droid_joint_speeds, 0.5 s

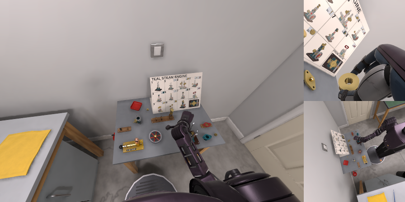R joints -8 16 -9 118 -44 -70 44, 437 -298 149, 26 -50 -83, 77 -40 49, 16, tips 16 19 105, 14 57 105, 6 38 53, -8 36 47, -18 35 43. Torso joints 751. Base. Camera 128 -16 711, 65 -11 -75, -17 -99 0

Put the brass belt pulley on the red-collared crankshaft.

[-0.31, -0.13, -0.34, -0.13, -0.65, 0.12, -0.14, 0.97, -0.004, -0.022, 0.004, -0.004, 0.020, 0.006, 0.000, 0.000, 0.000, 0.000, 0.000, 0.000, 0.000, 0.000, 0.000, -0.001, 0.000, 0.000, 0.000]
